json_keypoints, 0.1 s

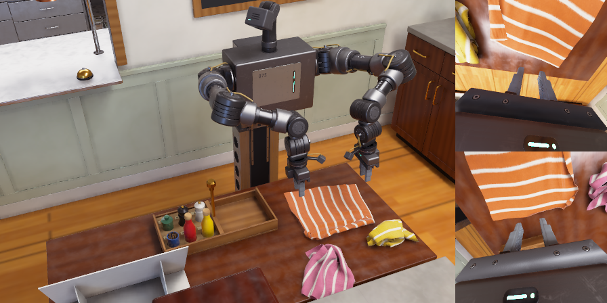R 525 -73 137, 1 9 -100, 100 -8 0, 36. L 542 195 139, 0 8 -100, -100 7 0, 30. Base. Camera 1743 -709 1272, -78 24 -57, 32 95 -4
{"right": {"points": [523.5, -83.3, 256.4, 497.2, -70.6, 136.7, 552.5, -75.1, 136.9]}, "left": {"points": [541.2, 185.2, 258.5, 516.8, 197.1, 139.0, 566.5, 193.6, 138.9]}, "base": [0.0, 0.0, 0.000]}

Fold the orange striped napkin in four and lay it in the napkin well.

{"right": {"points": [524.7, -82.7, 252.2, 490.8, -69.5, 132.5, 561.0, -75.1, 132.8]}, "left": {"points": [543.2, 184.0, 254.3, 509.0, 196.9, 134.8, 578.5, 191.4, 134.6]}}
